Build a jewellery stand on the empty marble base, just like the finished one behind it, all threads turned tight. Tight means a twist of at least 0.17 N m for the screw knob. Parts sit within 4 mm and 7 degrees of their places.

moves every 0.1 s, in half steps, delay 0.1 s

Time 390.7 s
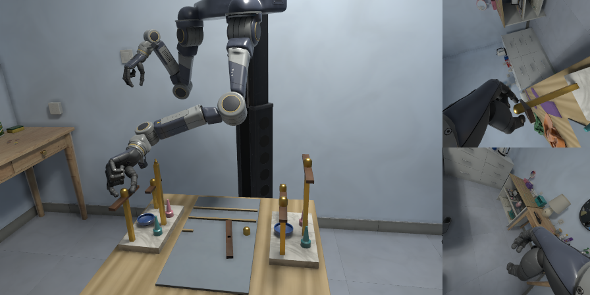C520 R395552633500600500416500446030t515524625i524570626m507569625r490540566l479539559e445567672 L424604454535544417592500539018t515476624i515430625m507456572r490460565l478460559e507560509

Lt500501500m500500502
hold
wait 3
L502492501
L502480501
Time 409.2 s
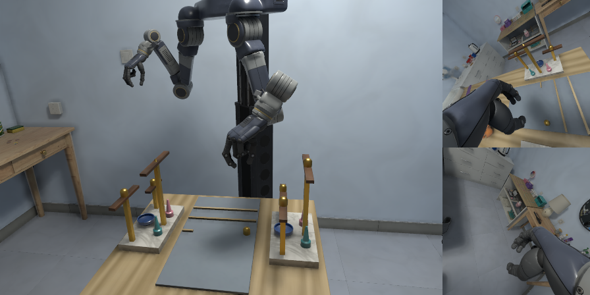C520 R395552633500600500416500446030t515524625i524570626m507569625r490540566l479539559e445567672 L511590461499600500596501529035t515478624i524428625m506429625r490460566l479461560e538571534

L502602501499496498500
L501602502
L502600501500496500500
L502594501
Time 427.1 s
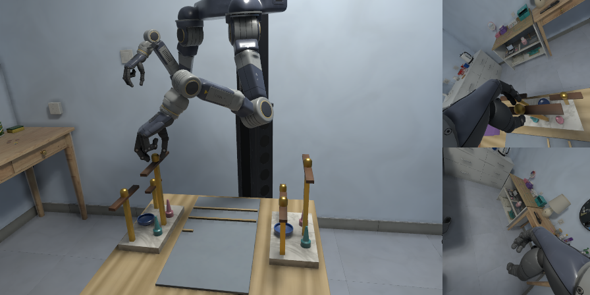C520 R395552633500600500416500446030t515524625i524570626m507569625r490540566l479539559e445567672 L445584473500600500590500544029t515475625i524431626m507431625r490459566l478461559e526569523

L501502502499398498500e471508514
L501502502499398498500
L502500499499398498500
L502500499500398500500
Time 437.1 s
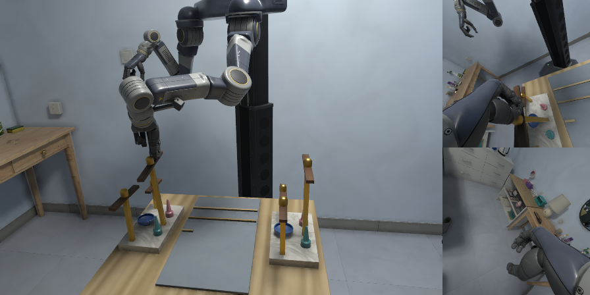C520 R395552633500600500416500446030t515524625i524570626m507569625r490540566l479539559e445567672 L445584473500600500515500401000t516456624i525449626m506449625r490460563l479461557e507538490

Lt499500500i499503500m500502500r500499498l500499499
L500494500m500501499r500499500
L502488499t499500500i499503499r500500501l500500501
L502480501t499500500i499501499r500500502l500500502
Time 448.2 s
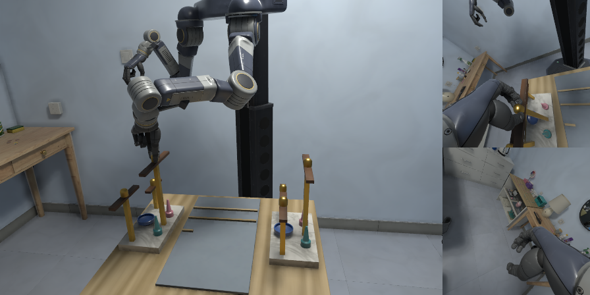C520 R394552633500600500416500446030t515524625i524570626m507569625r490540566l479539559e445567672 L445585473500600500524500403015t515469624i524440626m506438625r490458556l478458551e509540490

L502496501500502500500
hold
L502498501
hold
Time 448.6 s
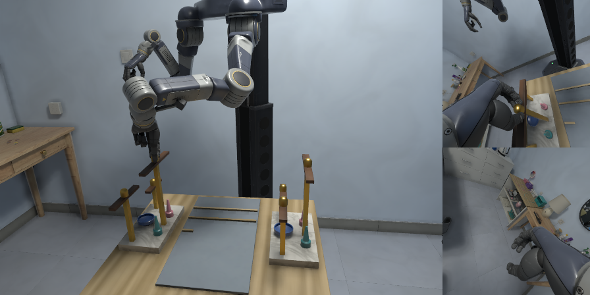C520 R395552633500600500416500446030t515524625i524570626m507569625r490540566l479539559e445567672 L445584473500600500523500403015t515469624i524440626m506438625r490458556l478458551e508539490

Lt500489497i499506498m500504498r499499500
Lt500496499i500502499m500501499r500499500
Lt500501500i500499500m500499500r500501500
Lt500502500i500498500m500498500r500501500
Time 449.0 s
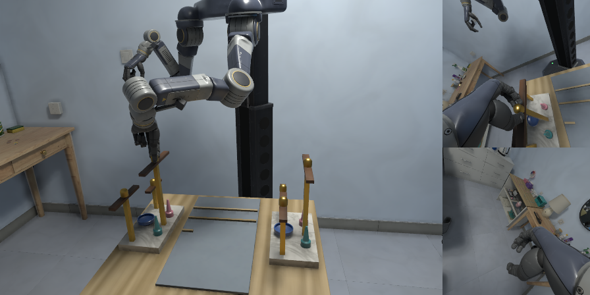C520 R395552633500600500416500446030t515524625i524570626m507569625r490540566l479539559e445567672 L445585473500600500524500403017t515470624i524439626m506437625r490458556l478458551e508539490

L502498501500494500500t500503500i500497500m500497500
L502500501500460500500t500504500i500496500m500496500e535520507
L502500501498424501500t500504500i500494500m500496500r500500503l500501501
L503498503500408500500t500502500r500501504l500502505
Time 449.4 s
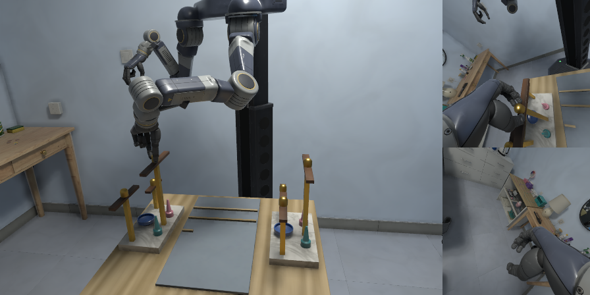C520 R394552633501600500416500446030t515524625i524570626m507569625r490540566l479539559e445567672 L445585473500600500544500410024t515474625i524435626m506434625r490458556l478458551e512541491

L503498503501404502500r500501507l500501504
L502498501500404500500i499499500
L501498502500406500500r500500504l500500502
L499500502500406500500e528548565
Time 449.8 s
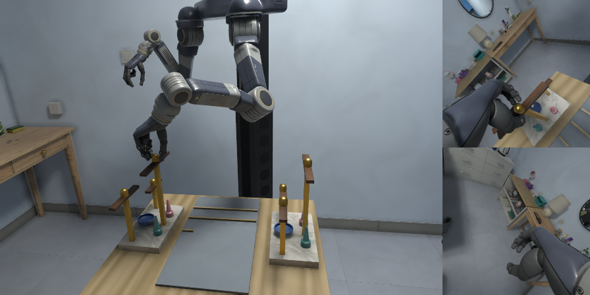C520 R395552633500600500416500446030t515524625i524570626m507569625r490540566l479539559e445567672 L446584473500600500593500462028t515475624i524431626m506432625r490460564l478460556e525555502

L499500502500404500500r500500502
L501498502500406500500l501500502
L503498503500406500500
L501500504500404500500
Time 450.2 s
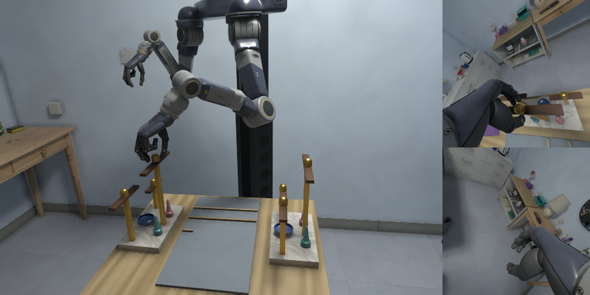C520 R395552633500600500416500446030t515524625i524570626m507569625r490540566l479539559e445567672 L445584473500600500594500534028t515475625i523431626m506432625r490460566l478460558e529566517

L501500502499404498500l500501501
L502500499499406498500e468506505
L502500499499406498500
L502500499499404498500
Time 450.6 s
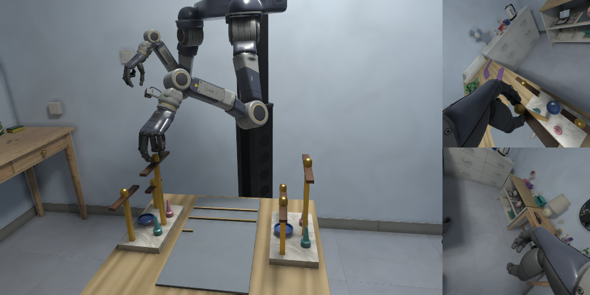C520 R395552633500600500416500446030t515524625i524570626m507569625r490540566l479539559e445567672 L445584473500600500548500588028t515475625i523431626m506432625r490460566l478461559e523570524

L500500500500410500500
L501498502500444500500
hold
L504500501499498498500
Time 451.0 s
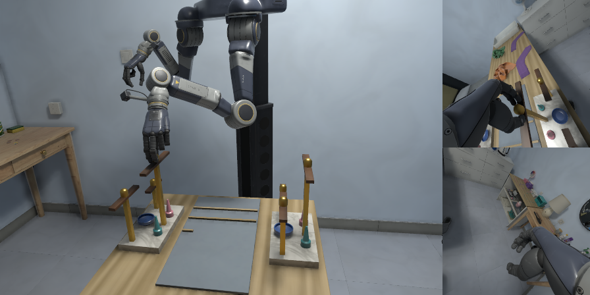C520 R394552633500600500416500446030t515524625i524570626m507569625r490540566l479539559e445567672 L445584473499600500497500600028t515475625i523431626m506432625r490460566l478461559e513568520

hold
hold
Lt500495500i500505500m500504500
Lt500494500i500506500m500505500
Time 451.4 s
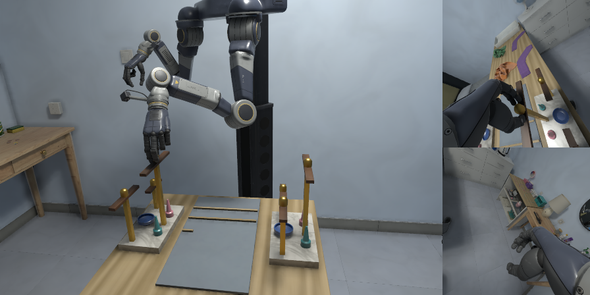C520 R395552633500600500416500446030t515524625i524570626m507569625r490540566l479539559e445567672 L446584473500600500497500600028t515475625i523431626m506432625r490460566l478461559e513568520

L500498500i500506500m500505500
Lt500495500i500506500m500505500
Lt500500499i500502500m500506500
L502500501500506500500t500496499i500503499m500501499
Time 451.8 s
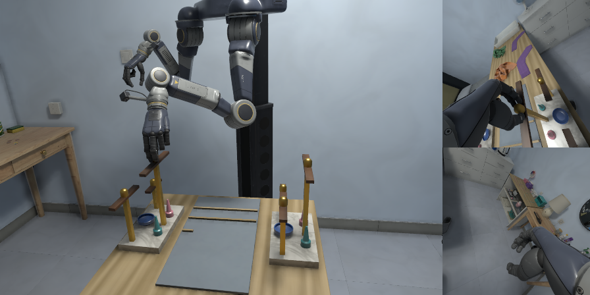C520 R395552633500600500416500446030t515524625i524570626m507569625r490540566l479539559e445567672 L445584473500600500497500600018t515471625i524438626m506438626r490460566l478461559e513567520

L502500501500540500500t501490497i499504498m500502498r500500498l501500499e529506508
L502500501502576499500t501484496i499506498m500504497r500500497l501500497
L504500501501592502500m500505498r500500497
L502498501501596502500t501485496i499508498m500506498r500500497l501500497
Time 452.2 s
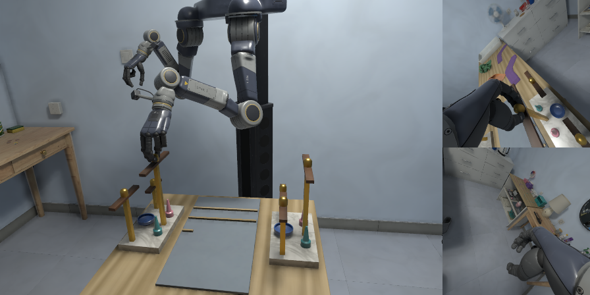C520 R394552633500600500416500446030t515524625i524570626m507569625r490540566l479539559e445567672 L445585473501600501536499593016t515469624i524438626m506438625r490460564l479461557e519569522

L502498499500596500500t501486496r500500497e539494491
L502498499498594501500r500500497l501499498
L502498499501594502500r500500497l500500498
L502500499501596502500
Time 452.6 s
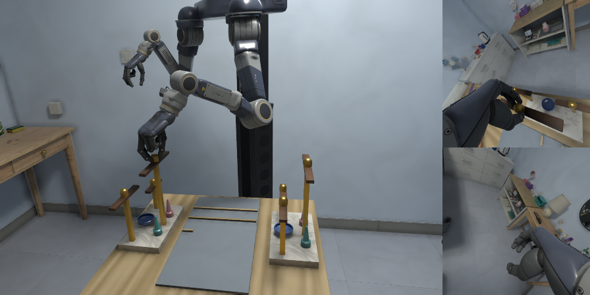C520 R395552633500600500416500446030t515524625i524570626m507569625r490540566l479539559e445567672 L445585473501600500589500546015t516469624i524438626m506438625r490460560l480460555e527568521

L502500499500596500500t500486496r500499497l500500498
L502498501500594500500
L502498501502594499500
L502498501500596500500r499499499l500499499e470440429
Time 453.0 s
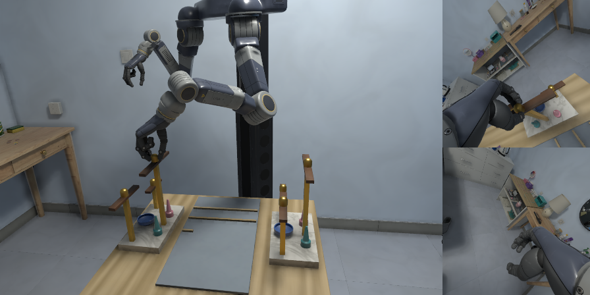C520 R395552633500600500416500446030t515524625i524570626m507569625r490540566l479539559e445567672 L445585473500600500597499475015t516469624i524438626m506438625r491459557l479461552e528560508

L501498502501596502500
L501498502501594502500
L501498502500594500500r500499499l500499499
L501498502500588500500
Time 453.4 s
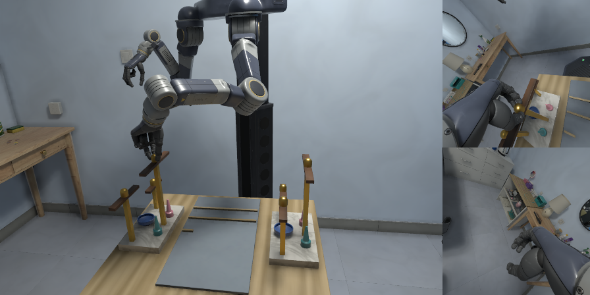C520 R395552633500600500416500446030t515524625i524570626m507569625r490540566l479539559e445567672 L445585473500600500556500417015t516469624i524438626m506438625r490458557l479460552e519547494

L501498502500554500500
L502498501500518500500
hold
hold
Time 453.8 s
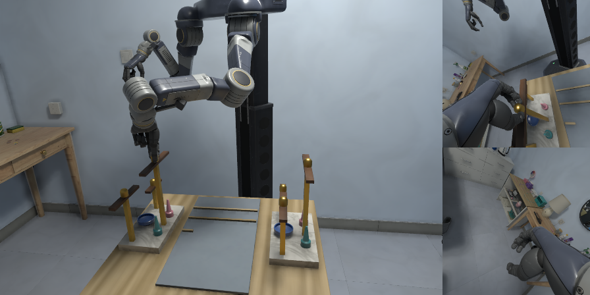C520 R394552633500600500416500446030t515524625i524570626m507569625r490540566l479539559e445567672 L445585473500600501525501403015t516469624i524438626m506438625r490458556l478459551e509539490

hold
L501498502t499487496r500499500l500499500
Lt499493498i499504499m500503499
Lt501500500i500499500m500501500r500501500l500501500
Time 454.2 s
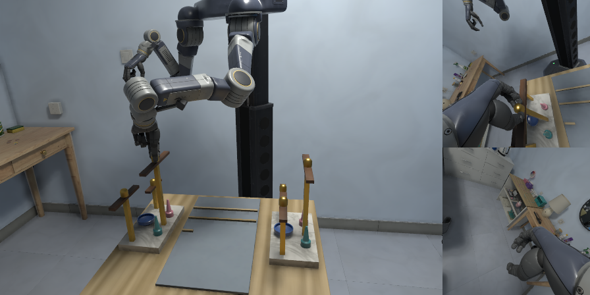C520 R395552633500600500416500446030t515524625i524570626m507569625r490540566l479539559e445567672 L445585473500600501525500403016t516469624i524438626m506438625r490457556l478458551e509539490

Lt500501500i500498500m500498500r500501500l500501500
Lt500502500i500497500m500497500
L502500501498478501500t500503500i500497500m500496500
L502500501498440501500t500505500i500495500m500495500r500501502l501500501e552536517
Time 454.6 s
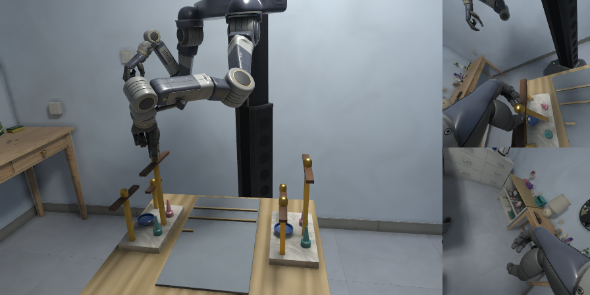C520 R395552633500600500416500446030t515524625i524570626m507569625r490540566l479539559e445567672 L445585473500600500532500405022t516472625i524435626m506435626r490458556l478459551e511541491

L502500501500414500500t499503500m500497500r500501506l501501505
L503498503501406502500l501501504
L503498503501404502500i500500499
L502498501500404500500r500500502l501502503e547554558
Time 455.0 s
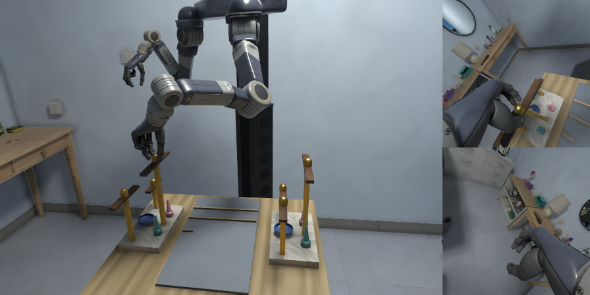C520 R395552633500600500416500446030t515524625i524570626m507569625r490540566l479539559e445567672 L445585473500600500580500440028t515475625i524431626m506432626r490459561l479460555e522550497

L501498502500406500500r500500502
L499498502500406500500r500500502
L501498502500404500500r500500502l500500501
L501498502500404500500r500500502
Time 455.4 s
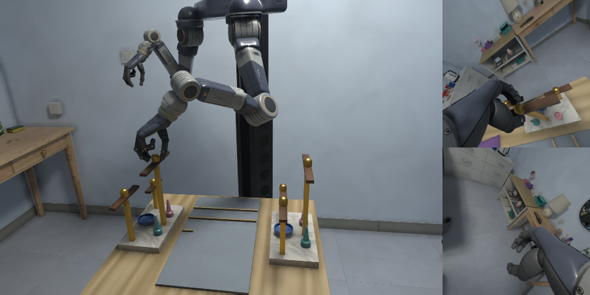C520 R395552633500600500416500446030t515524625i524570626m507569625r490540566l479539559e445567672 L445585473500600500600500509028t515475625i524432625m506432626r490459564l479462558e530562511

L501500502500406500500l500499501
L501500502500406500500
L502500501499404498500l500499501
L502502501499404498500l500500501e463498496
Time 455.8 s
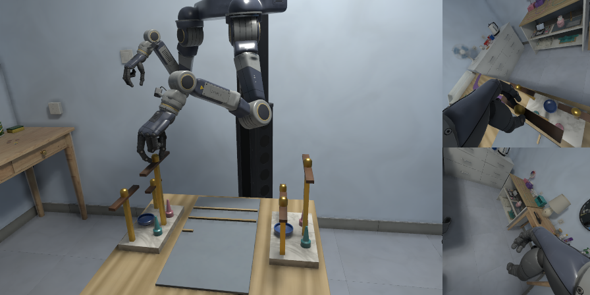C520 R395552633500600500416500446030t515524625i524570626m507569625r490540566l479539559e445567672 L445584473500600500561500579028t515475625i524432625m506432626r490459565l479461559e524570524

L501500502499404498500
L502500499499404498500
L502500499500426500500
L501498502500466500500
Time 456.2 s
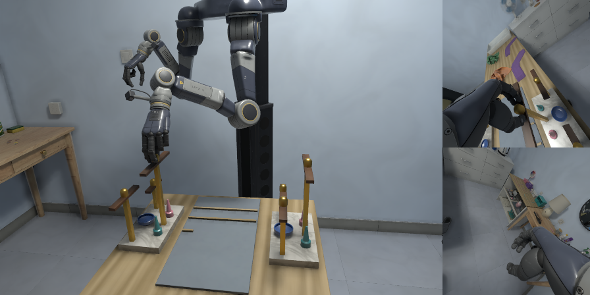C520 R395552633500600500416500446030t515524625i524570626m507569625r490540566l479539559e445567672 L445585473500600500504500600028t515475625i524432625m506432626r490459566l479461560e516568520

L502498501
hold
hold
hold
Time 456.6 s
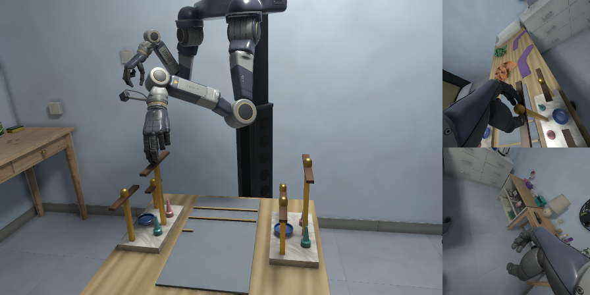C520 R395552633500600500416500446030t515524625i524570626m507569625r490540566l479539559e445567672 L445584473500600500495500600028t515475625i524432625m506432626r490459566l479461560e513567519

Lt500495500i500503501m500505500
Lt500494500i500504501m500506500
Lt500494500i500505500m500506500
Lt500495500i500507500m500506500
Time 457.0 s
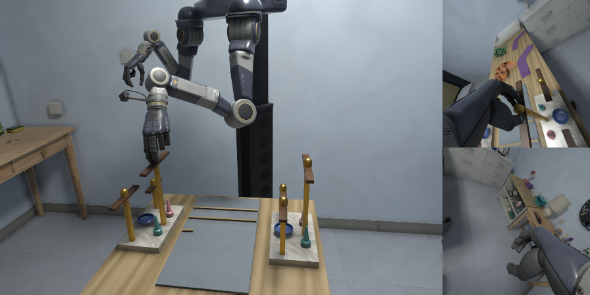C520 R395552633500600500416500446030t515524625i524570626m507569625r490540566l479539559e445567672 L445585473500600500496500600020t515471625i524435626m506436626r490459566l479461560e513567519

Lt500500499i500507499m500501499
L502500499500506500500i499507500
L502502499500540500500t500493498i499502499m500504498e529506507
L502500501500576500500t501486497i499502498m500506498r500500498l500499498
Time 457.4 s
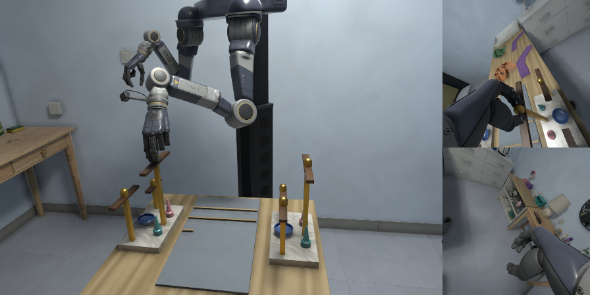C520 R394552633500600500416500446030t515524625i524570626m507569625r490540566l479539559e445567672 L445585473500600500509500600017t515471624i524441626m506438625r490459566l479461560e516568520

L504498501500592500500t501484496i499504498m500507498r500500497l501500497
L504498501500596500500t500485496i499506498m500508498l501500497
L502498501501596502500t499485496i499507498m500509497r500500497l501499497e540496495
L500498500501596502500t499484496r500500497l501500498
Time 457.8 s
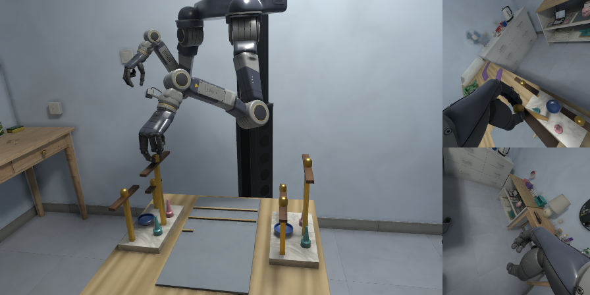C520 R395552633500600500416500446030t515524625i524570626m507569625r490540566l479539559e445567672 L445585473501600500566499575015t517469624i524440625m506438626r490459563l479461556e524569523

L502498499500596500500t499484495m499509496l500500498
L502498499500596500500r500500497l500500498
L502500499501596502500l500500498
L504498499502596501500
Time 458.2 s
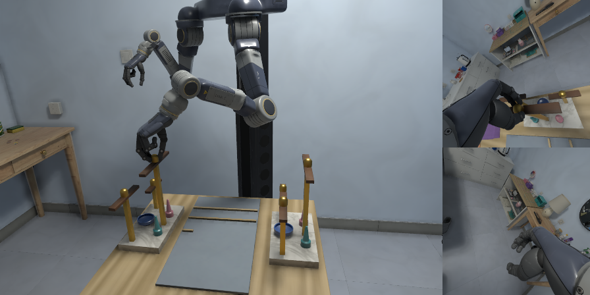C520 R395552633500600500416500446030t515524625i524570626m507569625r490540566l479539559e445567672 L445585473500600499600500503014t517468625i524440625m506438626r491459559l479460553e530562512

L502498501502596499500t498485495r499499498l500499498
L501498502500596500500
L501498502500596500500
L501498502500596500500t497485495r500499499l500499499e444432441
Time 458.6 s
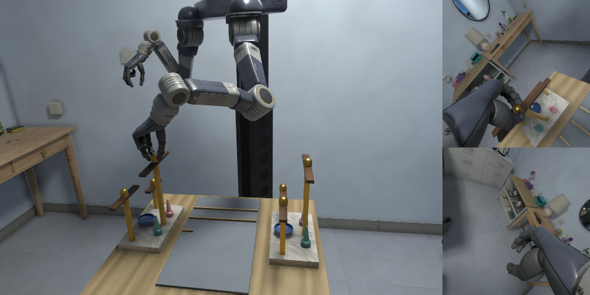C520 R395552633500600500416500446030t515524625i524570626m507569625r490540566l479539559e445567672 L445585473500600500576500435014t517468625i524440625m506438626r490459557l479459551e523550497

L501498502500596500500
L502498499501588502500
L502498501501554502500t497489497i499504499m500507498r500499499
L502498501500518500500
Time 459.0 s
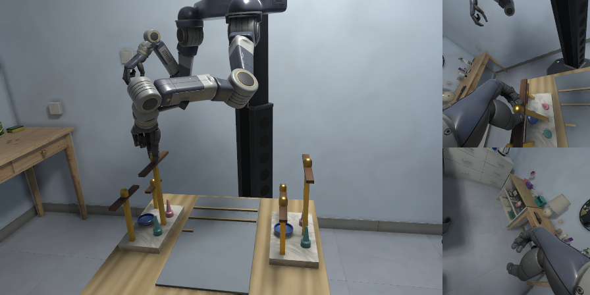C520 R394552633500600500416500446030t515524625i524570626m507569625r490540566l479539559e445567672 L445585473499600500526501403014t516468625i524441625m506438626r490458556l478459551e510539490

hold
L502498501m500508497
hold
L501498502
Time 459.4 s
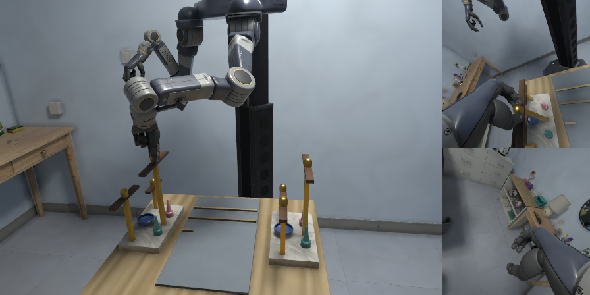C520 R395552633500600500416500446030t515524625i524570626m507569625r490540566l479539559e445567672 L445585473500600500525501403015t515469625i524441625m506438626r490457556l478459551e510538489

Lt499494499i500502500m500504499
Lt500499500i500499500m500500501
Lt500501500i500498500m500498500
Lt500502500i500497500m500497500
L502500501500478500500t500504499i500496499m500496499
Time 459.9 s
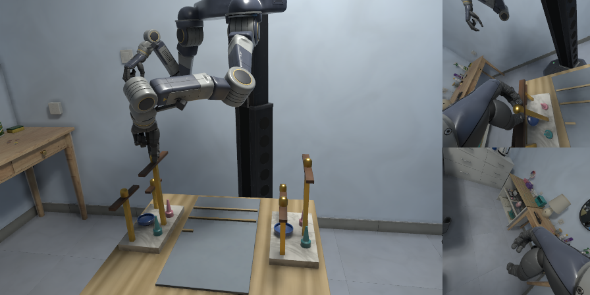C520 R395552633500600500416500446030t515524625i524570626m507569625r490540566l479539559e445567672 L445585473500600500525500403017t515470625i524439626m506436627r490457556l478459551e510538489

L502500501500440500500t500506499i500493499m500495499r500501502l500501501
L504500501500412500500t500504500i500494500m500497499r500503503l500502505e569554533
L502498501498404501500t500501500r500502506l500501504
L503498503500404500500r500501504l500501503
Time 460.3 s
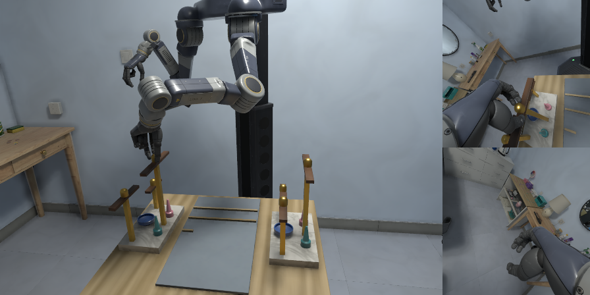C520 R394552633501600500416501446030t515524625i524570626m507569625r490540566l479539559e445567672 L445585473500600500561500421028t515475624i524433625m506431626r490459558l478460552e519546493

L501498504500404500500l501501504
L499498502500404500500r500500502l501501504e536552563
L499498502500404500500r500500502
L501498502500404500500r500500502
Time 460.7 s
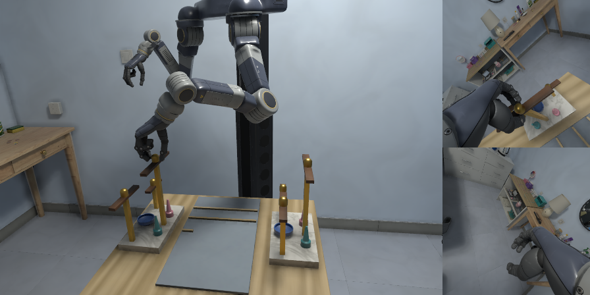C520 R395552633500600500416500446030t515524625i524570626m507569625r490540566l479539559e445567672 L445585473500600500600500492029t515475624i524432625m506431626r490460563l479461558e531561510

L502498501500404500500m501501500r500500502l500500501
L502500501500404500500r500500502
L501500502500406500500r500500502
L501500502499404498500
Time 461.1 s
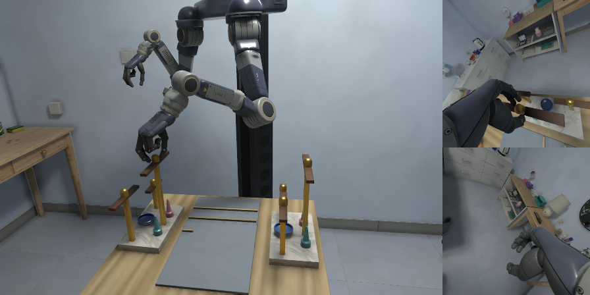C520 R395552633500600500416500446030t515524625i524570626m507569625r490540566l479539559e445567672 L445585473500600500585500553028t515475624i524432625m506432626r490460565l479461559e528568520

L501502502499404498500e461500494
L502502501499404498500
L502500499499404498500
L500498500499426498500
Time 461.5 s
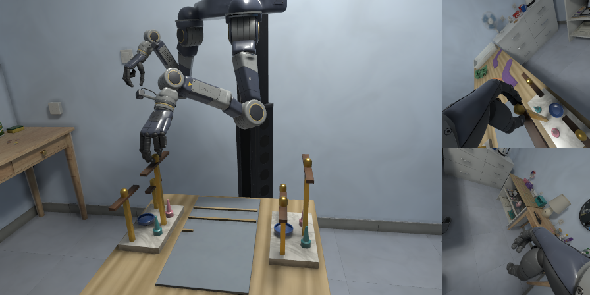C520 R395552633500600500416500446030t515524625i524570626m507569625r490540566l479539559e445567672 L445585473500600500518500598028t515475624i524432625m507432625r490460566l478461559e516568520

L501498502500464500500
hold
hold
hold
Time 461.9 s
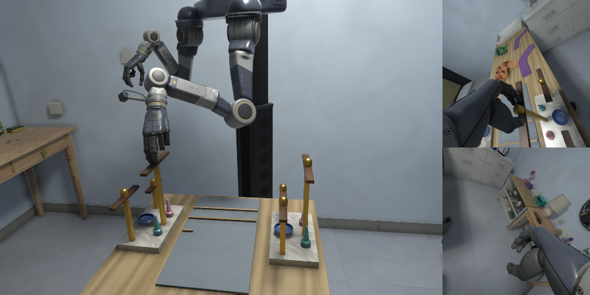C520 R394552633500600500416500446030t515524625i524570626m507569625r490540566l479539559e445567672 L445585473500600500493500600028t515475624i524432625m507432625r490460566l478461559e513567518

hold
L502500499t500495500i500505500m500506500
hold
Lt500495500i500505500m500506500
